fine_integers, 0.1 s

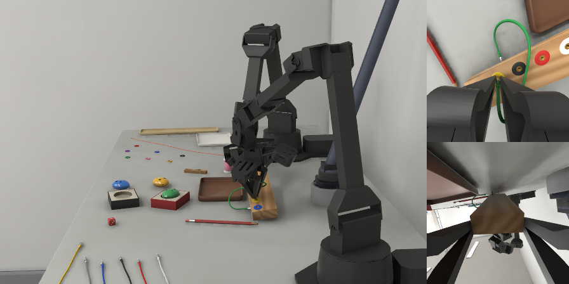R 190 -99 72, -2 98 -19, -99 1 14, 60. L 202 84 54, -13 -21 -97, -48 -84 25, 6. Camera 333 1450 527, -2 -97 -24, -100 3 -2
18985,-9879,7239,-12799,14509,12200,5976,20223,8443,5385,27971,-7474,-1069,570

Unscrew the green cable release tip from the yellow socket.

18980,-9860,7225,-12796,14516,12194,5530,20226,8446,5384,28764,-3984,-1507,124
